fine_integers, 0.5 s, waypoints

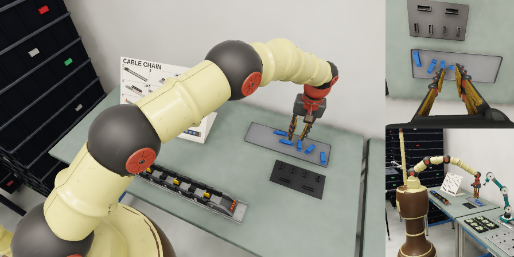R 724 -354 81, -1 2 -100, -12 99 2, 28. Base. Camera 37 -313 824, 56 35 -75, 45 -89 -8
72355,-35440,8060,1956,-31295,-295,2828,0,0,0

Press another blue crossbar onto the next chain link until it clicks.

74017,-38041,5133,1962,-31375,-132,2829,0,1,-1
